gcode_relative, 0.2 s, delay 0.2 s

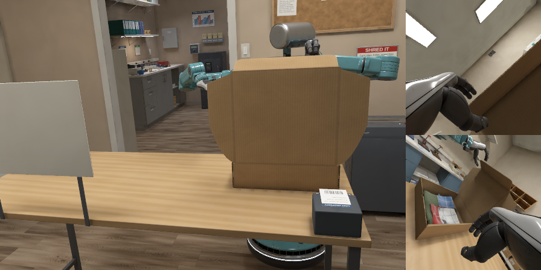R 374 -311 243, 21 16 -96, 76 59 26, 36, tips 15 22 124, 21 72 125, 4 72 125. L 584 90 446, 92 0 -38, -38 0 -92, 55, tips 15 -11 124, 21 -81 126, 4 -81 125. Base. Camera 1844 25 536, -93 -25 -27, -24 97 -7

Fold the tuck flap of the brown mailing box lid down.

T1 G91 G1 X0.0 Y0.0 Z0.0 A0.0 B0.0 C0.0 S35.8
T2 G91 G1 X-2.3 Y5.1 Z18.0 A0.4 B7.2 C0.2 S58.7
T2 M100 (index) 0.0 -1.8 0.0
T2 M100 (middle) -0.7 -0.9 0.0
